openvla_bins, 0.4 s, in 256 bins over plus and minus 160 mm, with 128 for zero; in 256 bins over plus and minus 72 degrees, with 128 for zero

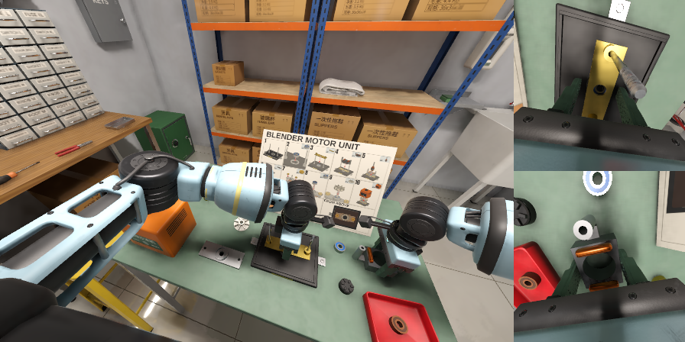R 352 259 494, 0 77 64, 29 -61 74, 58. L 94 226 519, -1 77 64, -30 61 -73, 58. Base. Head 12 40. Camera 1344, 0 -77 -64

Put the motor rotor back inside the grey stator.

102 80 96 128 128 128 111 128 92 98 128 128 128 134 128 128 128 128 128
